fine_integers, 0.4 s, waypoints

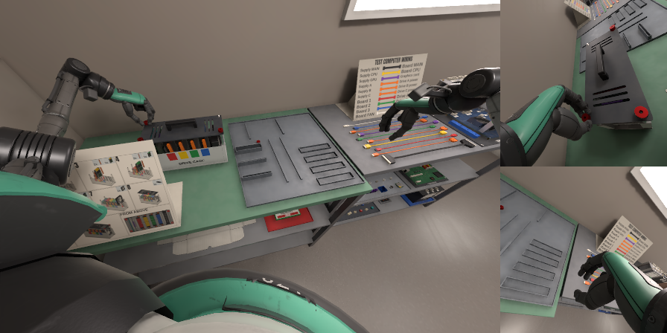R 609 -274 236, 0 -1 -100, 96 27 -1, 28, tips 15 25 124, 24 68 125, 7 68 125, -10 40 66, -21 39 60. L 504 578 183, 0 1 -100, -77 64 0, 9, tips 16 -32 124, 24 -55 125, 6 -57 125, -10 -42 56, -22 -42 51. Base. Head 17 49. Camera 86 23 570, 61 19 -77, 28 -96 -1
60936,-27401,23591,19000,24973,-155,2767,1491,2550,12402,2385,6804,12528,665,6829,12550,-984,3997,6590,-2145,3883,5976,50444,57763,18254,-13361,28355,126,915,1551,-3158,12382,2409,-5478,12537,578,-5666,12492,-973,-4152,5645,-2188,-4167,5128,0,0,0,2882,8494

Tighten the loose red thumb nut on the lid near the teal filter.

60933,-27446,23589,19003,24978,-146,2762,1507,2501,12403,2379,6737,12525,662,6808,12554,-990,4004,6565,-2104,3932,5943,50464,57771,18313,-13623,28237,139,1043,1596,-3034,12386,2395,-5638,12494,579,-5798,12492,-971,-4162,5716,-2192,-4080,5200,2,-3,-1,2874,8468
